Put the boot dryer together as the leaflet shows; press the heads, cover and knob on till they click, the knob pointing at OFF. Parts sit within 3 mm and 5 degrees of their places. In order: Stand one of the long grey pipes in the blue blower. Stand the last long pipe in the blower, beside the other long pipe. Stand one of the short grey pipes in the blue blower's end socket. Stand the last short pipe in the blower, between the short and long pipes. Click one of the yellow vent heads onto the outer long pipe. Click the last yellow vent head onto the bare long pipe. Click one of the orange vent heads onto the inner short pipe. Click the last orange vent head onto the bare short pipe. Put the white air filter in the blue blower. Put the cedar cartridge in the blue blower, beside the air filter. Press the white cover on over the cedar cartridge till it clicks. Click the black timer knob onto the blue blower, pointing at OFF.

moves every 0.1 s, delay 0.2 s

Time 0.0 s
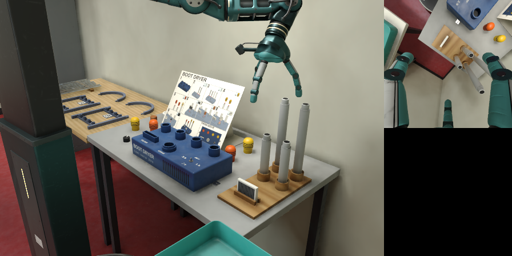C523 R557575492500600500567500574148t500416653i573542653m427542653e503509507

hold
B500500497
B500500491
B500500481
R500500499 B500500470
R500500498 B500500460
B500500452
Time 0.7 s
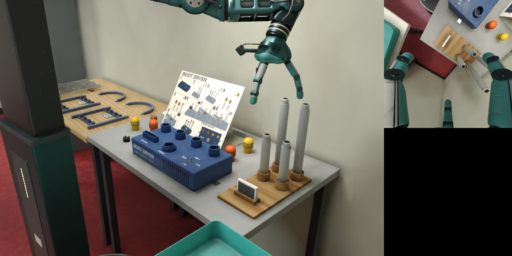C523 R556575484500600500570500571148t500416653i573542653m427542653e504509502

B500500445
B500500438
B500500432
R499500499 B500500427
B500500423
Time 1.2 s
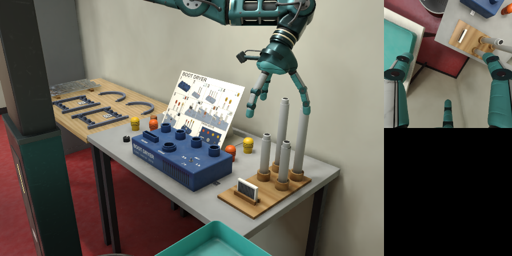C523 R551575453500600500584500554148t500416653i573542653m427542653e503509482

B500500420
B500500419
B500500418
R500499500 B500500418
B500500420
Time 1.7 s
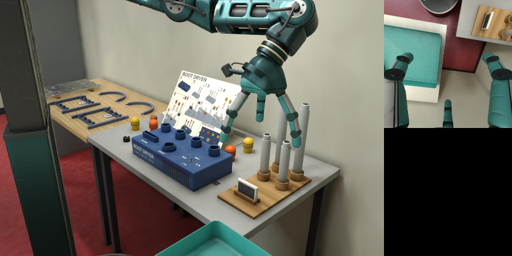C523 R534575416500600500595500530148t500416653i573542653m427542653e497510459

B500500424
R500500501 B500500429
B500500434
B500500440
B500500447
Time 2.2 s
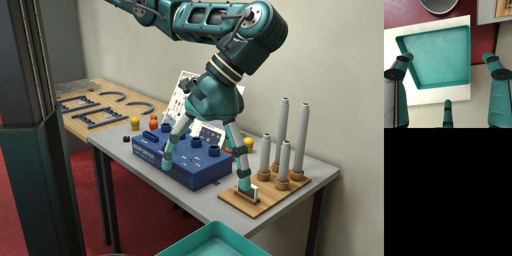C523 R504575381500600500600500500148t500416653i573542653m427542653e480510431

B500500455
R501500501 B500500464
B500500474
B500500483
R502500501 B500500492
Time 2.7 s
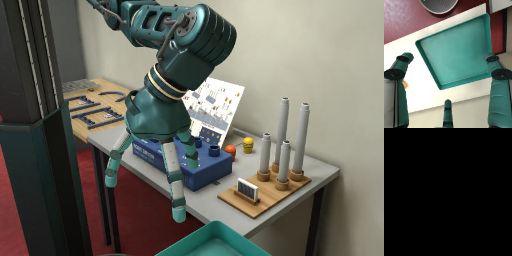C523 R485575367500600500599500484148t500416653i573542653m427542653e469510421

B506500490
B518500476
R500500499 B531499457
B540498443
B545497437
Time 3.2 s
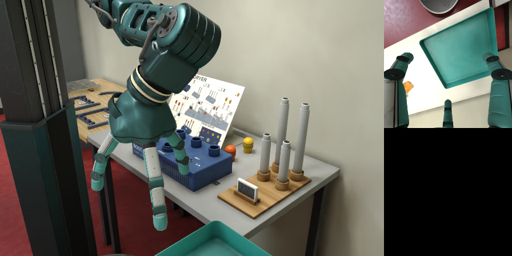C523 R481574363501600500598499478148t500416653i573542653m427542653e469509418

R502502498 B545497438
B540498445
B531499458
R497498502 B519499474
hold
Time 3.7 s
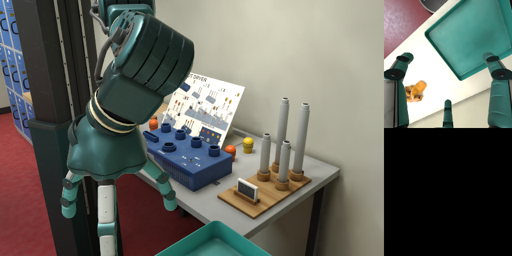C523 R473575342500600500591500458148t500416653i573542653m427542653e472510400

R500498503
hold
hold
hold
R501501498
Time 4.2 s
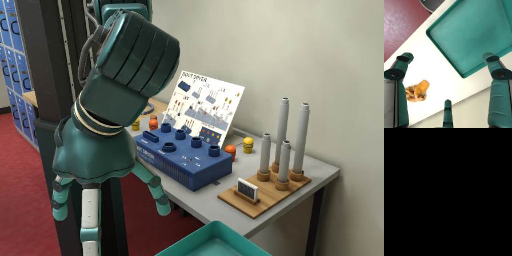C523 R471574341500600500589500455148t500416653i573542653m427542653e472510396

hold
hold
hold
R506502504502495500500t500504500i496498500m504498500
R514505507504489500500t500510500i492495500m508495500
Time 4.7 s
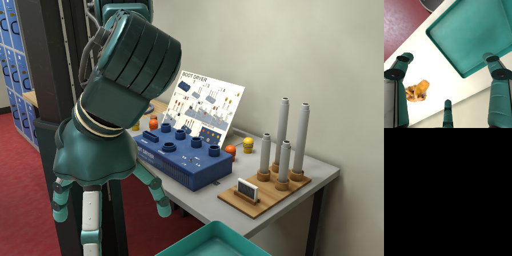C523 R471575340500600500589500455148t500416653i573542653m427542653e472509396

R521509512505484500500t500512500i490494500m510494500
R525512516506479500500t500510500i491495500m509495500
R530514521507475500500t500506500i491495500m509495500
R533514524507473500500t500505500i491495500m509495500
R533515528506472500500t500505500i491495500m509495500
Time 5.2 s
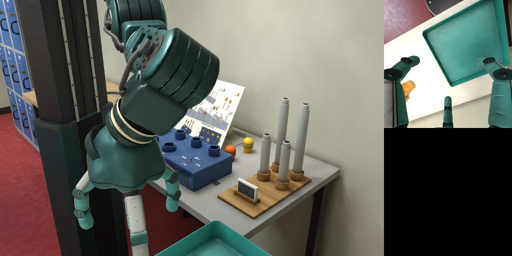C523 R483580347499600510599503486121t500431653i559534653m441534653e479519402

R534514530505472501500t500506500i491495500m509495500
R535513532504471501500t500507500i490495500m510495500
R535512534502471500500t500508500i490494500m510494500
R535511539501471500500t500508500i490494500m510494500
R536509543500471499500t500508500i490494500m510494500
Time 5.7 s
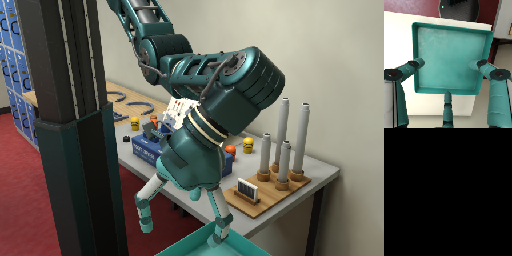C523 R501587364490598515592503539092t500441653i545526653m455526653e489539418

R536507547499472498500t500508500i491495500m509495500
R535506550499473497500t500509500i495497500m505497500
R533504552499474497500t500512500i497498500m503498500
R532503553499475496500t500501499i498499499m502499499
R531502554500475496500t500510498i485492496m515492496
